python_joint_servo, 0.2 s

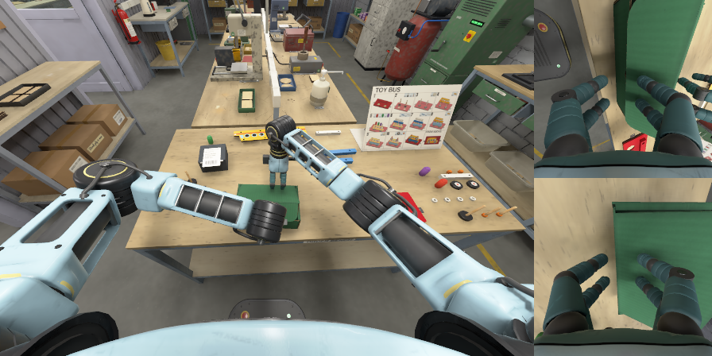R joints 58 3 -53 59 -132 102 44, 535 -40 959, -9 0 -100, -100 4 9, 37, tips 18 -27 131, 19 26 131, -19 26 131, -19 -28 131. L joints 74 19 -100 122 -134 91 104, 364 -3 972, 40 -1 -92, 92 -4 40, 37, tips 18 26 131, 19 -27 131, -19 -27 131, -19 26 130. Torso joints 801. Base. Head 0 52. Camera 129 0 1495, 62 0 -79, 0 -100 0
right.servo_j([1.007, 0.050, -0.926, 1.028, -2.310, 1.773, 0.772])
right.gripper.move(0.037)
right.move_thumb(0.018, -0.027, 0.131)
right.move_index(0.019, 0.026, 0.131)
right.move_middle(-0.019, 0.026, 0.131)
right.move_ring(-0.019, -0.028, 0.131)
left.servo_j([1.293, 0.330, -1.751, 2.123, -2.337, 1.583, 1.807])
left.gripper.move(0.037)
left.move_thumb(0.018, 0.026, 0.131)
left.move_index(0.019, -0.027, 0.131)
left.move_middle(-0.019, -0.027, 0.131)
left.move_ring(-0.019, 0.026, 0.130)
torso.move(0.801)
base.move(0.000, 0.000, 0.000)
head.move(-0.002, 0.902)

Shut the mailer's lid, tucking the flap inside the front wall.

right.servo_j([1.008, 0.049, -0.926, 1.023, -2.310, 1.771, 0.770])
right.gripper.move(0.038)
right.move_thumb(0.018, -0.028, 0.131)
right.move_index(0.019, 0.028, 0.131)
right.move_middle(-0.019, 0.027, 0.132)
left.servo_j([1.285, 0.306, -1.848, 2.121, -2.549, 1.590, 1.886])
left.gripper.move(0.039)
left.move_thumb(0.018, 0.027, 0.131)
left.move_index(0.019, -0.028, 0.131)
left.move_ring(-0.019, 0.027, 0.131)
head.move(-0.003, 0.902)
